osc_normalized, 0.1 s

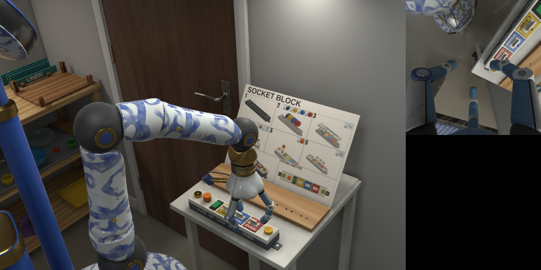R 381 -40 161, -1 0 -100, 96 27 -1, 70, tips 0 -43 147, 37 22 147, -37 21 147. Base. Camera -102 -731 934, 41 75 -52, 84 -53 -10

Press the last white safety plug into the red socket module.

done
